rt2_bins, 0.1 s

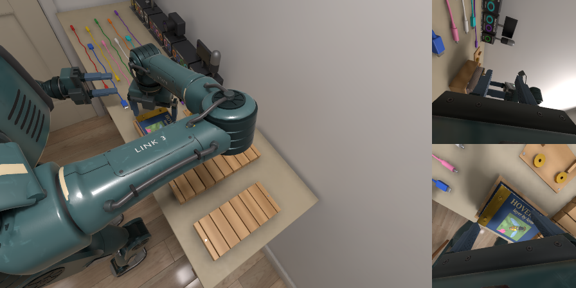R 380 27 104, 0 -1 -100, 67 -74 0, 110. L 325 188 135, 89 -45 2, 0 5 100, 50. Base. Camera 180 -378 665, 43 31 -85, 74 -65 14

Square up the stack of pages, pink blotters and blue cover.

0 127 125 128 128 128 153 1 128 128 128 128 128 128 140 128 128 128
